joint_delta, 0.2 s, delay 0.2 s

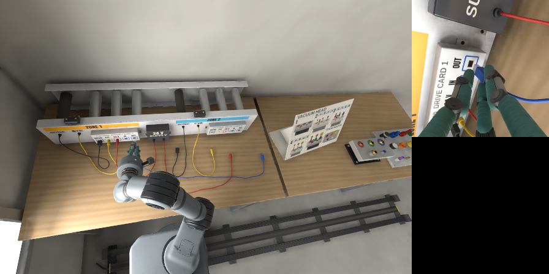R joints 31 -97 24 130 -110 59 -17, 555 175 76, 84 -1 -55, -28 -86 -42, 19. Torso joints 655. Base. Camera 132 43 1004, 42 -22 -88, -17 -97 16

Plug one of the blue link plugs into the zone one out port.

R508509503495481489503481 B500500500
